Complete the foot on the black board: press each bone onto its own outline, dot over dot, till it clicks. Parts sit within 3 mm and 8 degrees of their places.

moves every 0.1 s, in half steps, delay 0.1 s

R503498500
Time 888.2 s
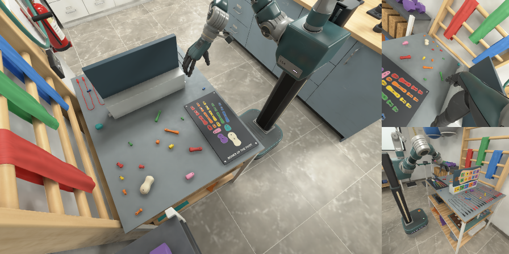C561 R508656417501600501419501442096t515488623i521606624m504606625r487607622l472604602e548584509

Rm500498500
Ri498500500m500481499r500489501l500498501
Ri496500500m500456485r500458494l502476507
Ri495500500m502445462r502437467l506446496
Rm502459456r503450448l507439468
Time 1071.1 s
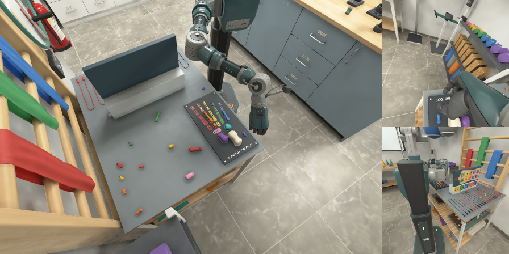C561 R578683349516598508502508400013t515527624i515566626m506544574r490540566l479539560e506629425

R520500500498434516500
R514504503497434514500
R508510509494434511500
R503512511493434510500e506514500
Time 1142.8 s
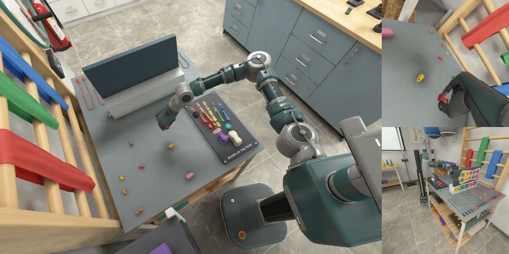C561 R471698362484598514428498431007t515530624i516560625m506544566r490542559l478541553e572633394

R606514576500512497500t500506499i501495499e609496499
R601516574500512500500t500505499i501496499m500500501r500500501l501500501e602498492
R592518567500512500500e584498488
R576520557501510499500r500499501e571500486
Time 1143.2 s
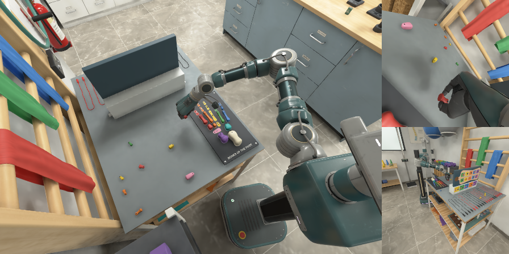C561 R495701381485598516421498439007t514530624i516560626m506544567r490542559l478541554e600631393

R558518541501508499500m500500501
R539512529
R520506514500502500500
hold
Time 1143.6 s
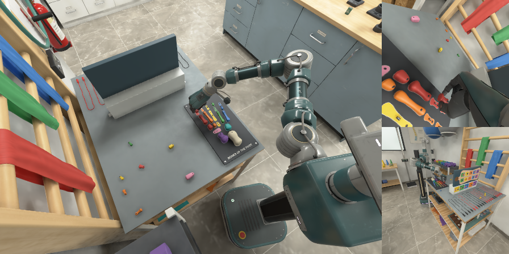C561 R506704389486598517418499442007t514530624i516560626m506544568r490541560l479541554e608631392

hold
hold
hold
hold
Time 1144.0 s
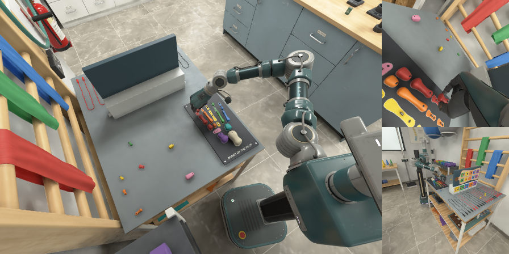C561 R507705390487598517418499443007t514530624i516560626m506544568r490541560l479541554e609631391

R497500497
hold
R499500499
hold
hold
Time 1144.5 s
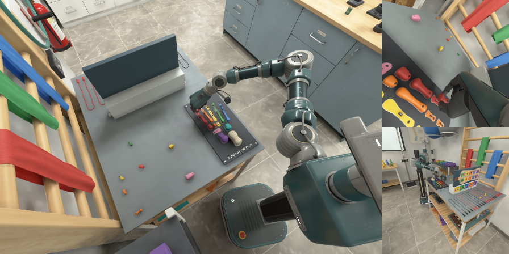C561 R506705390487598517418499443007t514530624i516560626m506544568r490541560l479541554e608631392

R503506497503504500500
R504516496506506500500
R504520496
R500518497
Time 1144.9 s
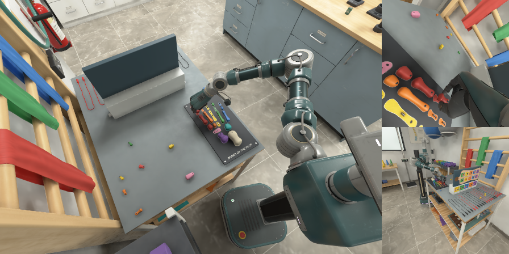C561 R507707390487597519417500445007t514530624i516560626m506544568r490541560l479541554e608630392

R497514500
R497510500
R499508499
R500506497
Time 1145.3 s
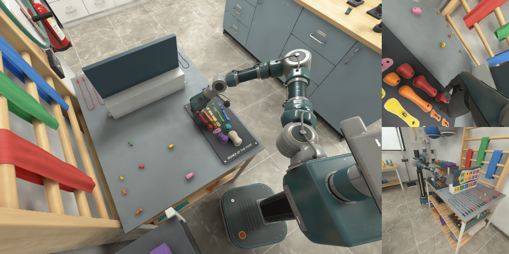C561 R506711391487597519417500445007t514530624i516560626m506544568r490541560l479541554e606631392

R500504497
hold
hold
Rt501504499i500496499
Rt500501500i500499500
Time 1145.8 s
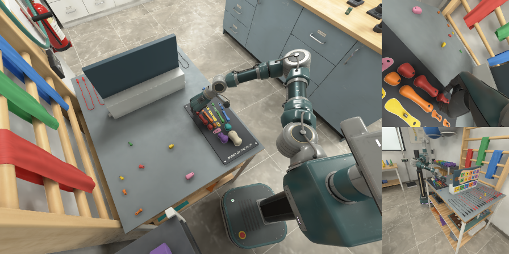C561 R506711390487597519417500445007t514530624i516560626m506544568r490541560l479541554e606631392

Rt500499500i500501500
Rt500499500i500501500
Rt500498500i500502500
Rt500497500i500503500
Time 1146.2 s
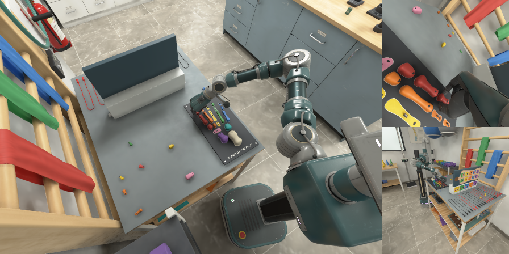C561 R506711390487597519417500445009t514528624i516562626m506544568r490541560l479541554e606631392

hold
Rt501500500i499503500m500500502r500500502l500500502
Rm500499503
Rm500499504l500500502
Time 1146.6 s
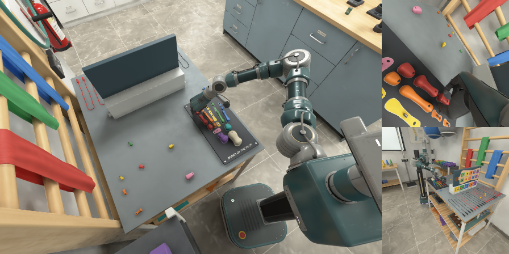C561 R506711390487597519417500445013t515526624i516565626m507544569r490541561l478541555e606631392

Rt500501500m500499503r500500502l500500502
R500492497m500500502r500500502
R501484499m500501502r500500502
R501480499r500500502l500499501
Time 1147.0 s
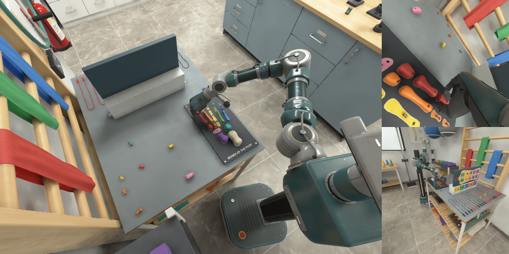C561 R506710391487597519417500445012t515528624i515566626m507543573r490541564l478540558e607630392

R501480499499500499500t500503500i500495500r500499502l501499502
R497488503489500491500t500506500i500493500
R494498508479500484500i501493500
R493502507483500489500t500505500i501493500
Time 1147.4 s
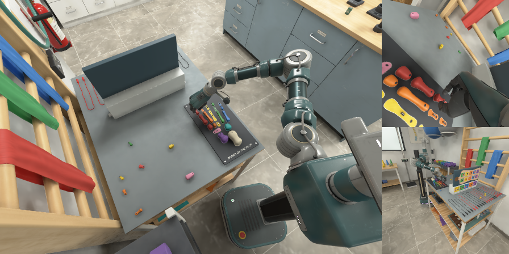C561 R506707391491599514417500445006t515531625i515561626m507544574r490540566l479539560e606631392

R499500501493500496500t500505500i501493500
R501498496t500505500i501493499
Rt500505500i501494499
R500500497t500505500
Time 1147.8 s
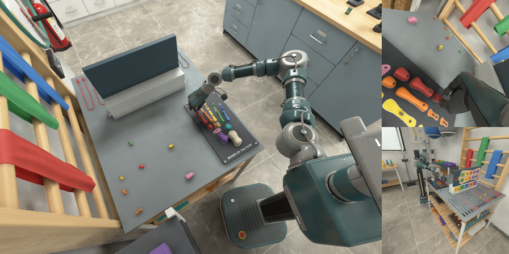C561 R506708392495600508417500445000t515538625i517552626m507544574r490540566l479539560e603632393

R500502500t500505500
Rt500505498i500495498
Rt501506498i501494498m500500498r500500498l500500498
R500504497t501510496i502489496m500500497r500500497
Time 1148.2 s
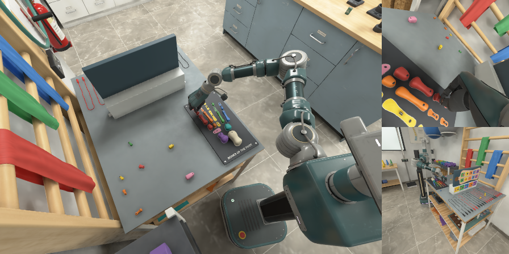C561 R506708392495600508417500445000t515540625i517551626m507544574r490540566l479539560e603632393

R500510497t502515494i503485494m500500497r500500497l500500497
R501514499t501512496i502487495m500500497r500500497
R504522499t501508498i500492497m500500497r500500497l501501498
R504528499m500500497l500501498
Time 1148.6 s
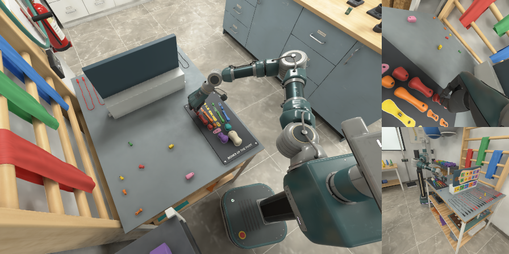C561 R505708392494599508417500445000t514540624i519550625m507544570r490540562l479540556e603632393

R503532500r500501498
R503534500t503509497r500501499
hold
R504532501
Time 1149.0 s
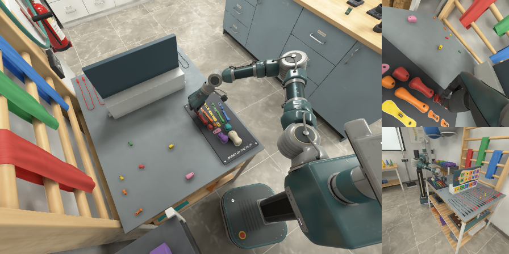C561 R505709391493599509416499445000t513539625i517549625m507544568r490541560l478541555e602633393

hold
R504528501
R504510501
R503488497500498497500m500500501r500500501
R490464476501488499500t503504498i500498499m500500502r500500502l501499501
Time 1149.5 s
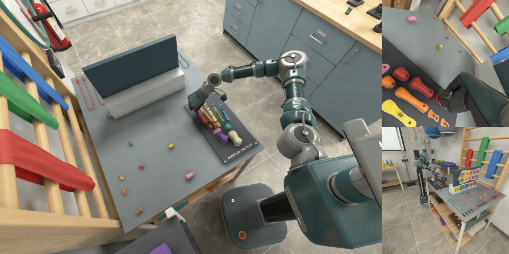C561 R505709392495600508417500445000t513540624i517550625m507544568r490541560l478541555e602633393

R476444448501476501500t501494500i498509501m500500505l500500502
R461448415503466503500t501488500i498516500m500500506r500500502l500500503
R448464396503460503500t501488500i498515500r500500502
R443480388501458501500r500500502
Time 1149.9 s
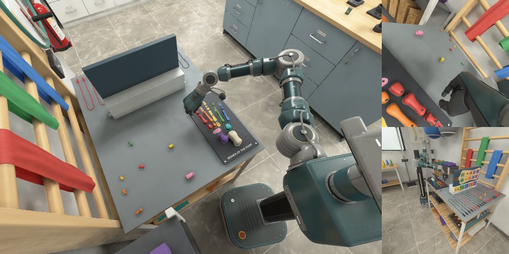C561 R499699379492599508429500430005t515532624i516560625m507544573r490541562l478540557e599632394

R441488386500458503500t500497500r500500502l500500501
R441490386500458503500r500500502
R444492387500458503500
R444496387500458503500r500499501l501499501
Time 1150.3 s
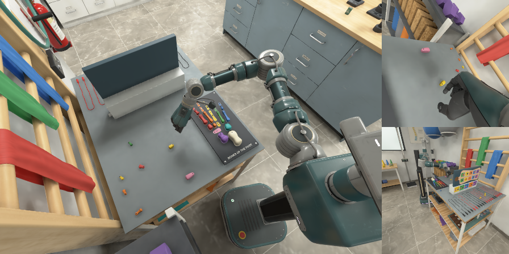C561 R487696355488599506455500411013t515527624i515566625m507544574r490541565l478540558e581633395

R444498387500458503500
R443500388500458503500e384502471
R443502388500460503500e384498463
R444504387499460504500e386498450
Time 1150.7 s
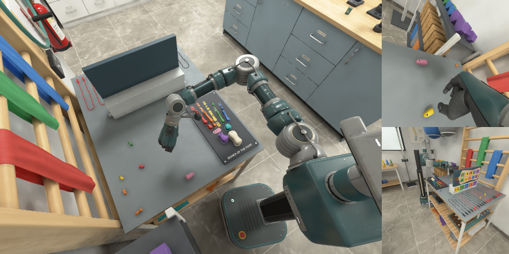C561 R472697327485599501489500401013t515527624i515566625m507544574r490540566l479539559e550634388

R446506388499458504500e389506438
R446508388499458504500
R444512389500460503500
R444514389500460503500
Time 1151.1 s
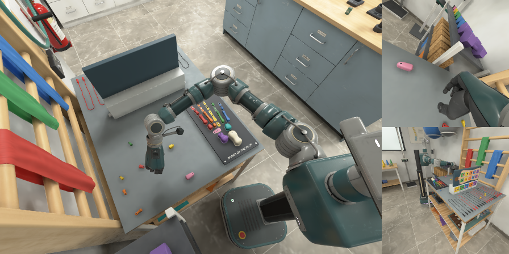C561 R461698306484599496516499401013t515527624i515566625m507544574r490540566l479539559e532635377

R446516388499458504500
R446522391499458504500e413520378
R448526394497460503500
R453524406499466504500
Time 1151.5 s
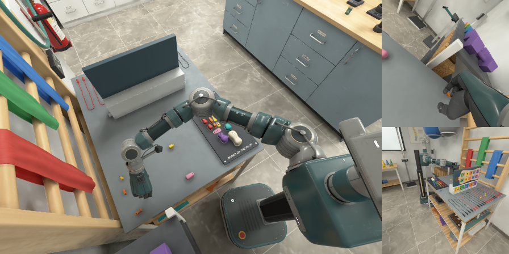C561 R449703282484598490546498411013t515527624i515566625m507544574r490540566l479539559e511639353

R462526422500470503500
R472520443500478503500
R482516459499484501500
R492508480
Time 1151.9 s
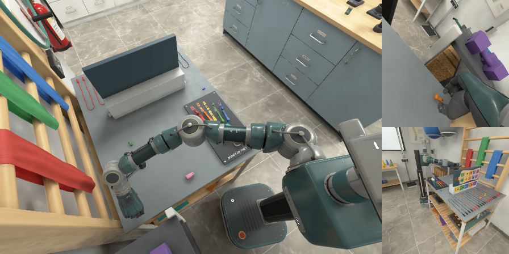C561 R441708266486598486563498422013t515527624i515566625m507544574r490540566l479539559e502645326

hold
hold
hold
hold
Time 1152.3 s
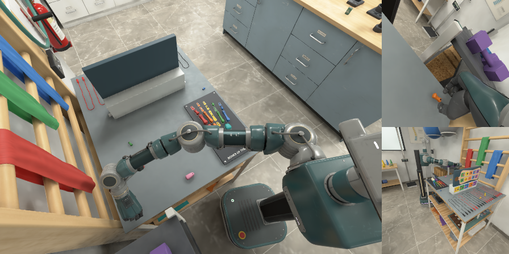C561 R440709265486598485565498424013t515527624i515566625m507544574r490540566l479539559e501646320

hold
R504498499
R507498499
hold
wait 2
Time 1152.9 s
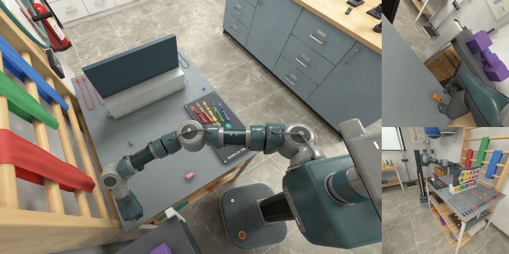C561 R441709265486598485564498424013t515527624i515566625m507544574r490540566l479539559e501646321

R510510501
R517520503500498503500
R513524504
R506520503
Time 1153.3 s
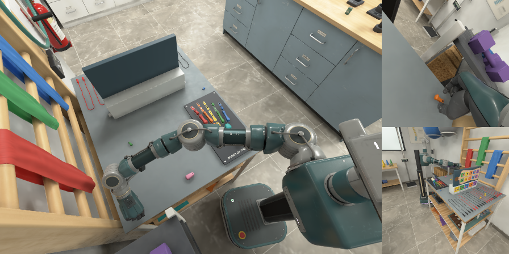C561 R442711265485598485565498424013t515527624i515566625m507544574r490540566l479539559e502647323

R504514499
R503508497t500502500i500498500
R503504497t500504500i500495500
R504504499t500504500
